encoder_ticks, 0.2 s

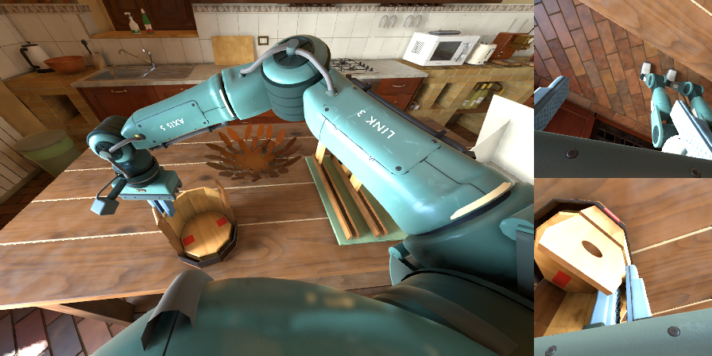R joints 106 -8 -112 74 -67 72 97, 436 111 138, 1 1 -100, 37 93 1, 8. L joints 1 116 21 100 120 -106 19, 341 430 378, 0 1 -100, 1 -100 -1, 110. Torso joints 479. Base. Head -21 45. Camera 106 -29 509, 66 -26 -70, -36 -93 0
3254,1951,774,2888,1282,2863,3153,8,2065,3365,2291,3186,3416,843,2268,110,479,0,0,2048,1809,2557

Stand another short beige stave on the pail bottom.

3250,1950,772,2887,1280,2860,3153,24,2065,3365,2291,3186,3416,843,2268,110,479,0,0,2048,1810,2556
